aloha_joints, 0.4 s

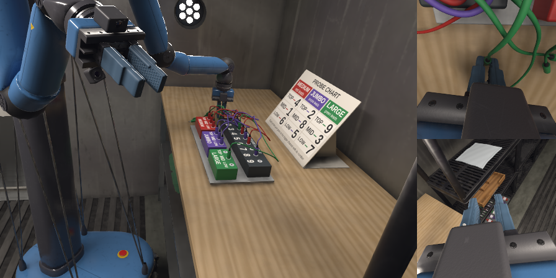R joints 17 0 143 0 -75 0, 523 -353 454, 89 -28 -37, -30 -95 0, 27. L joints 59 15 70 3 -87 -124, 314 582 36, 3 -5 -100, -90 -43 0, 10. Torso joints 821. Base. Camera 752 -704 581, -32 84 -44, 91 40 10
[1.029, 0.258, 1.225, 0.049, -1.513, -2.163, 0.11, 0.298, 0.002, 2.502, -0.006, -1.307, -0.001, 0.29, 0.821, 0.000, 0.000, 0.000]

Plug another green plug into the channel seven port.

[1.028, 0.239, 1.333, 0.048, -1.597, -2.144, 0.00, 0.299, 0.001, 2.502, -0.004, -1.307, -0.001, 0.29, 0.821, 0.000, 0.000, 0.000]
